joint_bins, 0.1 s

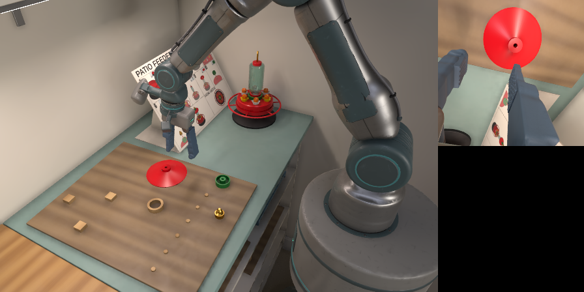R joints -3 28 110 -1 34 89, 575 28 90, 15 0 -99, 99 8 14, 64. Torso joints 180. Base. Camera 64 645 694, 39 -69 -61, -88 -48 -1

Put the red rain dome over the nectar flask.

125 131 127 127 123 132 181 128 128 128 128
